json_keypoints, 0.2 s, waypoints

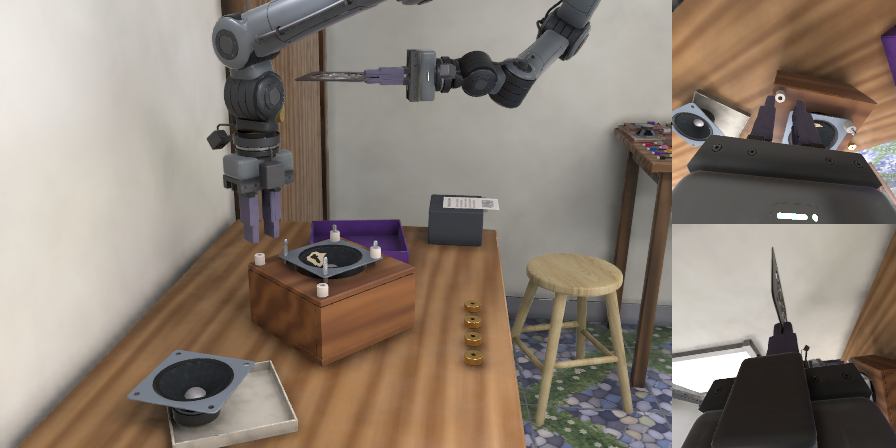R 506 -99 345, 95 32 0, 0 0 -100, 1. L 592 291 157, 1 0 -100, -58 -82 0, 26. Base. Camera 219 1211 508, 25 -91 -33, -97 -26 -2
{"right": {"points": [392.1, -138.1, 344.9, 505.7, -99.4, 355.6, 505.7, -99.4, 334.5]}, "left": {"points": [591.3, 290.8, 277.4, 578.7, 271.9, 157.3, 605.5, 309.8, 157.5]}, "base": [0.0, 0.0, 0.000]}

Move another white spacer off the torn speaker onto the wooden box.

{"right": {"points": [392.4, -139.9, 345.2, 505.3, -99.4, 355.3, 505.3, -99.4, 334.9]}, "left": {"points": [530.5, 236.7, 292.4, 517.3, 217.5, 172.4, 544.0, 255.5, 172.4]}, "base": [0.2, -0.1, -0.001]}
